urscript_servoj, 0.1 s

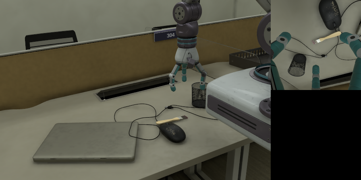R joints -13 33 128 19 -20, 344 69 175, 0 0 -100, 84 55 0, 90, tips 0 -53 123, 44 26 123, -44 26 123. Torso joints 675. Camera -323 547 500, 85 -37 -38, -43 -90 -6
servoj([-0.2341, 0.5761, 2.2388, 0.3274, -0.3437])
rq_move(63)
set_thumb([0.000, -0.053, 0.123])
set_index([0.044, 0.026, 0.123])
set_middle([-0.044, 0.026, 0.123])
set_torso([0.675])

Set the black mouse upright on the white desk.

servoj([-0.3299, 0.6918, 2.2600, 0.1824, -0.0007])
rq_move(59)
set_index([0.046, 0.026, 0.123])
set_middle([-0.046, 0.026, 0.123])
